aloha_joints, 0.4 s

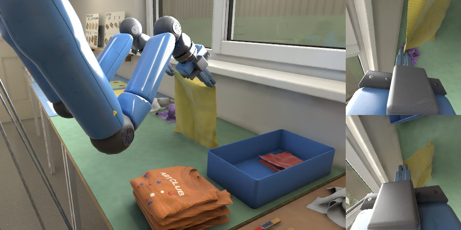R joints -28 22 116 -19 -96 108, 600 -25 1032, 71 0 -71, -71 0 -71, 2. L joints -1 16 126 -1 -97 -89, 599 208 1032, 71 0 -71, -71 0 -71, 2. Torso joints 638. Base. Camera 41 -688 1209, 51 80 -32, 84 -54 0
[-0.020, 0.278, 2.197, -0.015, -1.687, -1.554, 0.02, -0.482, 0.382, 2.030, -0.333, -1.680, 1.884, 0.02, 0.638, 0.000, 0.000, 0.000]

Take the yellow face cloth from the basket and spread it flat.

[-0.023, 0.123, 2.264, -0.016, -1.599, -1.552, 0.00, -0.525, 0.246, 2.093, -0.359, -1.623, 1.938, 0.00, 0.638, 0.000, 0.000, 0.000]
